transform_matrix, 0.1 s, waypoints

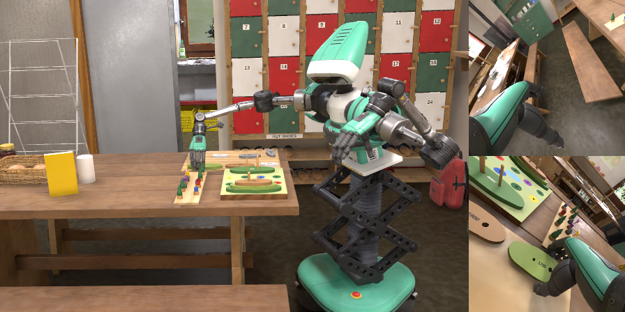R 619 -351 24, 0 0 -100, 32 95 0, 69, tips 15 5 125, 21 89 126, 4 89 125, -12 89 122, -28 91 109. L 374 544 285, -1 0 -100, -100 0 1, 96, tips 15 12 123, 21 -106 124, 4 -106 125, -13 -107 122, -28 -104 102. Base. Camera 1088 1705 693, -28 -92 -29, -95 30 -3
right matrix: -0.947 0.323 -0.001 0.619 0.323 0.947 -0.003 -0.351 0.000 -0.003 -1.000 0.024; gripper: 0.069; thumb: 0.015 0.005 0.125; index: 0.021 0.089 0.126; middle: 0.004 0.089 0.125; ring: -0.012 0.089 0.122; little: -0.028 0.091 0.109
left matrix: -0.002 -1.000 -0.009 0.374 -1.000 0.002 0.000 0.544 0.000 0.009 -1.000 0.285; gripper: 0.096; thumb: 0.015 0.012 0.123; index: 0.021 -0.106 0.124; middle: 0.004 -0.106 0.125; ring: -0.013 -0.107 0.122; little: -0.028 -0.104 0.102
base: 0.000 0.000 0.000

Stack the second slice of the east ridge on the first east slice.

right matrix: -0.946 0.323 0.002 0.619 0.323 0.946 -0.004 -0.350 -0.003 -0.003 -1.000 0.025; gripper: 0.054; thumb: 0.015 0.012 0.125; index: 0.020 0.084 0.126; middle: 0.004 0.085 0.125; ring: -0.012 0.082 0.122; little: -0.027 0.083 0.110
left matrix: -0.001 -1.000 0.000 0.374 -1.000 0.001 -0.001 0.544 0.001 0.000 -1.000 0.285
base: 0.000 0.000 0.001
